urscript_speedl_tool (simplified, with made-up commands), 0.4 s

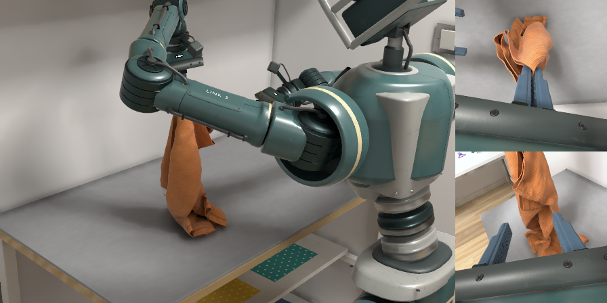R 51 496 1437, -84 40 -36, -40 -1 92, 60. L -92 423 1382, 12 99 6, -91 13 -40, 3. Base. Camera 1545, 1 37 93, 100 -4 0

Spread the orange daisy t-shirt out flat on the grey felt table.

right: speedl(in_tool([0.000, 0.000, 0.000, 0.00, 0.00, 0.00]), a=5)
right: rq_move(117)
left: speedl(in_tool([0.006, -0.004, -0.011, -0.14, -0.24, -0.34]), a=5)
left: rq_move(255)
set_base([0.000, 0.000, 0.000])
